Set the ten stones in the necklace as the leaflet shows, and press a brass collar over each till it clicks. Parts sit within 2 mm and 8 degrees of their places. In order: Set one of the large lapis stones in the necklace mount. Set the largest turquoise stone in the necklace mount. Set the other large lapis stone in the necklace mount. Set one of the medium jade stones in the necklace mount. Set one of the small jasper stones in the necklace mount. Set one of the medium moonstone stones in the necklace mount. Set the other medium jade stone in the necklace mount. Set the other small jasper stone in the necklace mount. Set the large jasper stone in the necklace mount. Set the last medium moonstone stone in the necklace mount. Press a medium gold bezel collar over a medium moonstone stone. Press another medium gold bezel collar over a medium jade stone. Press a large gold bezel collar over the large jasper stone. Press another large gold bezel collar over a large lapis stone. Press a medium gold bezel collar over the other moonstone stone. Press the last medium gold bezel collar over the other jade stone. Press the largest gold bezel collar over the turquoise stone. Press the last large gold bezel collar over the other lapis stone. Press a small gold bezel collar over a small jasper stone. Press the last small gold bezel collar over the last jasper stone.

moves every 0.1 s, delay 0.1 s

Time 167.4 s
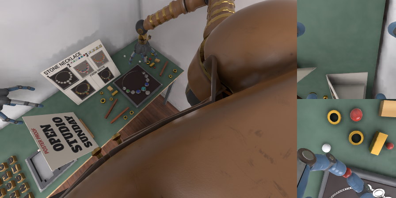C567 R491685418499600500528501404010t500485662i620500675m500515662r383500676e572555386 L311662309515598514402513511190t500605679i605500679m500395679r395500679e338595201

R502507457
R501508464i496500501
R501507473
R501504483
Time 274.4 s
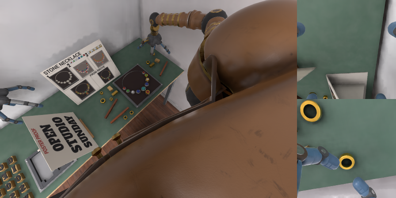C567 R513694453500600499523501597040t500470663i643500660m500530663r354500657e580585381 L311662309515598514401513511190t500605679i605500679m500395679r395500679e338595201

hold
R500504498
R499511498
R499515498e489508502
R500515499
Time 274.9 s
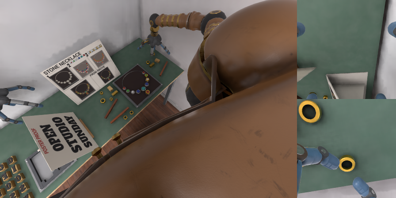C567 R513696453500600499523501597040t500470663i643500660m500530663r354500657e579587381 L311661309515598514401513511190t500605679i605500679m500395679r395500679e338595201

R500512499
R501510499
R501506499
R500504499
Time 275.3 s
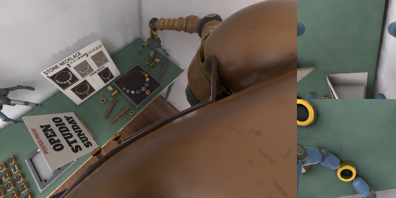C567 R513703452500600499523501597040t500470663i643500660m500530663r354500657e577590380 L311662309515598514401513511190t500605679i605500679m500395679r395500679e338595201

hold
hold
Rt500503500i503500497m500498500
Rt500505500m500496500
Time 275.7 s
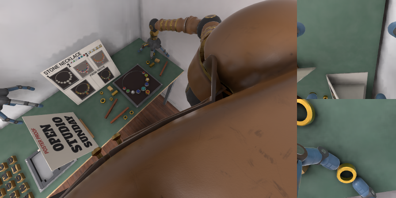C567 R513704453500600500523500597039t500471663i643500660m500529662r354500657e576591381 L310662309515598514401513511190t500605679i605500679m500395679r395500679e338595201

hold
Rt500504501m500496501
Rt500504501m500496501
Rt500500499i503500497m500499499r501500501
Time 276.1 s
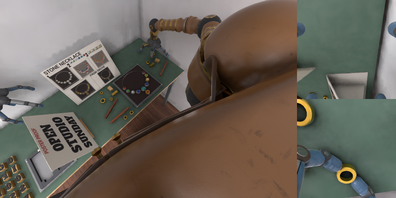C567 R513704453500600500523500597030t500476663i643500661m500526663r354500657e576591381 L311662309515598514401513511190t500605679i605500679m500395679r395500679e338595201

Rt500501498i499500500m500496497r507500506
Ri496500503
Rt500503499i495500504m500496498r508500506
Ri495500504r508500506
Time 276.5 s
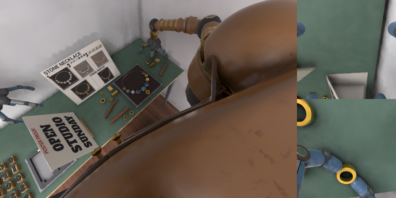C567 R513704453500600500523500597029t500476662i639500664m500525661r360500662e577591380 L311662309515598514401513511190t500605679i605500679m500395679r395500679e338595201

Ri495500504r508500506
R501501498t500502499i495500504r508500505
Rr508500505
R501500498t500503498m500495498r508499505
R500493498t500506496m500490495r508499505
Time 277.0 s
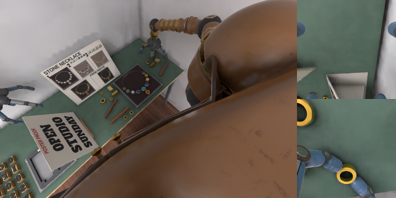C567 R513704453499600500522500597029t500476662i637500665m500525662r366501667e577591380 L310662309515598514401513511190t500605679i605500679m500395679r395500679e338595201

R500485498t500508495i494500504m500487493r508499505
R500474497500500499500r508499505
R499466494t500508495i497500502r509499505e505480503
R495466483500498500500i495500503r509499504e509477502
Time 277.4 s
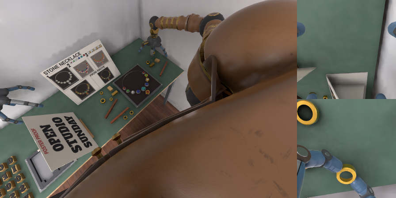C567 R513697452500600500522500598027t500477662i631500670m500523661r374501672e579588380 L311662309515598514401513511190t500605679i605500679m500395679r395500679e338595201

R492471470499496500500i494500504
R490478461499496500500r504500502
R487483455500496500500
R486488452499495500500e508489498
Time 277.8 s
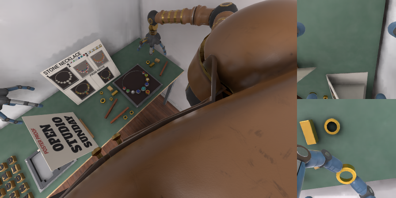C567 R509685441500600500518500598027t500477662i626500673m500524661r383500676e587578379 L311661309515598514401513511190t500605679i605500679m500395679r395500679e338595201

R486491452499494500500
R486492452499493500500i501500499
R486493452499493500500
R486493452499493500500i500500499e499496501
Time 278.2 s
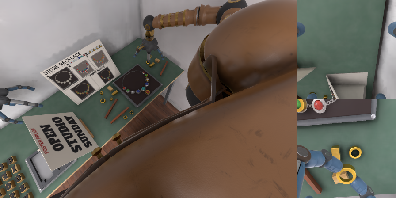C567 R504681422500600501510499599027t500477662i625500674m500524661r384500677e592574377 L310661309515598514401513511190t500605679i605500679m500395679r395500679e338595201

R487495451499493499500i497500501e495495503
R486498451499493499500i496500502e492500504
R486501451499494500500i494500503e491503504
R487505452499494500500
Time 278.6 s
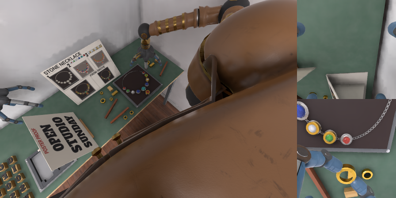C567 R497678401501600501499499600027t500477662i623500674m500524661r384500677e592572378 L310662309515598514401513511190t500605679i605500679m500395679r395500679e338595202

R487507452499493500500
R486510452499494500500i497500501
R487511453499494500500e481515506
R487512453499494500500e478514507
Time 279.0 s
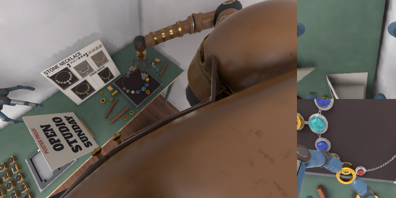C567 R491681379501600501489499599027t500477662i618500676m500524661r384500677e588577379 L310662309515598514401513511190t500605679i605500679m500395679r395500679e338595202

R487512454500495500500
R487511458500496500500
R489509463499497500500
R493506474499498500500
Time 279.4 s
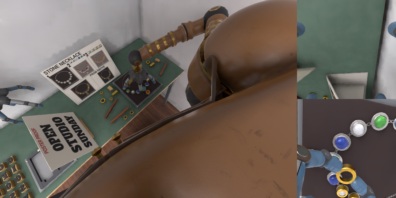C567 R483687357502600501480500598027t500477662i616500677m500524661r384500677e578584382 L311661309515598514401513511190t500605679i605500679m500395679r395500679e338595202

R496504483
R498502492
R500500498e496497502
Re498497501
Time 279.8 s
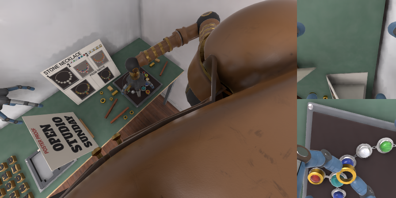C567 R481689349502600500479500598027t500477662i616500677m500524661r384500677e574589382 L311661309515598514401513511190t500605679i605500679m500395679r395500679e338595202

hold
Rt500507496i499500500m500490495
R501501500500500501500t500505497m500493496r501500500
R501503500t500504498m500495498
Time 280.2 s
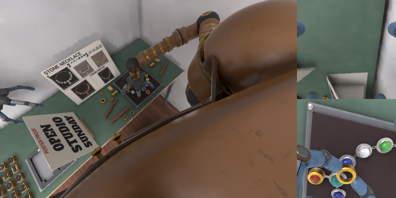C567 R481690349502600500479501598027t500477662i616500677m500524662r384500677e573588383 L311662309515598514401513511190t500605679i605500679m500395679r395500679e338595202

R501504500t500503498m500496498
R501505500i502500499m500497498r497500499
R501505500501500501500t500502499i506500498m500497498r494500498
R501505500i508500496r492500496
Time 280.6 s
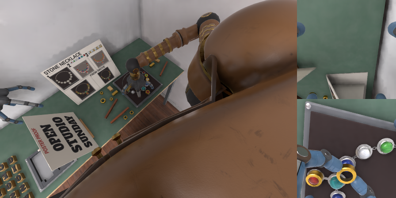C567 R481692349501600500479501598028t500477662i615500677m500525663r385500677e574589382 L311662309515598514401513511190t500605679i605500679m500395679r395500679e338595202

R501504500t500501499i509500496m500497498r492500496
R501504500500500501500i509500495m500498499r491500495
R501504499i508500496r492500495
R501504499i506500496r493500496
